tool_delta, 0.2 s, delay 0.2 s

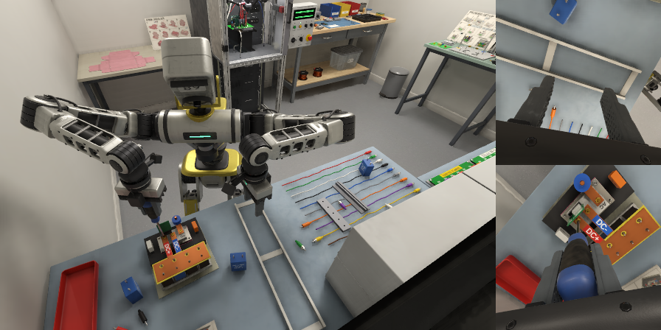R -277 574 408, 0 100 0, 100 0 -8, 29. L 17 568 427, 0 100 0, -48 0 88, 55. Base. Camera 807, 0 69 72, 100 0 0

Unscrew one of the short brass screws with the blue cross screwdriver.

R499501503500500390471 L500500500 B500500500
